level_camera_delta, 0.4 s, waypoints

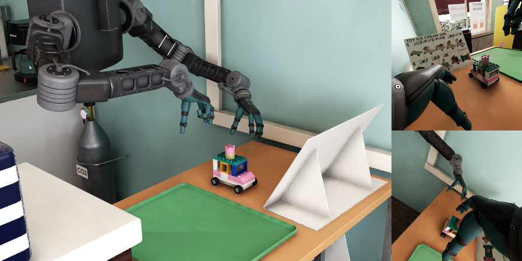R -19 552 1570, 0 100 3, 70 -2 72, 96, tips 15 -12 123, 24 105 125, 7 106 125, -10 40 66. L 150 668 1787, -25 90 -37, -60 16 78, 96, tips 15 12 123, 21 -106 124, 4 -106 126, -12 -106 122. Base. Camera 776, -1 34 94, 100 3 0

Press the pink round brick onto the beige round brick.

R456484492500500501500t500500500i500501500m500500501r500500500 L500500500500501499500t500500500m500500500r500499499 B500500500
